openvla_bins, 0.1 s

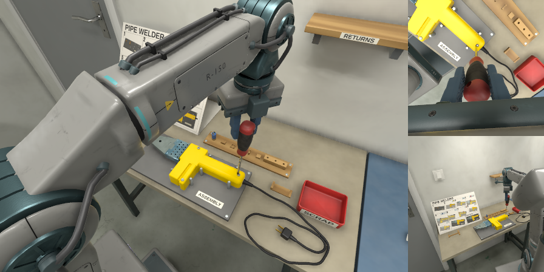R 87 -13 477, 2 67 75, 95 -24 18, 32. Camera 567, -3 -67 -74

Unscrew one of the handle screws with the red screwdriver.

127 128 128 127 98 95 53
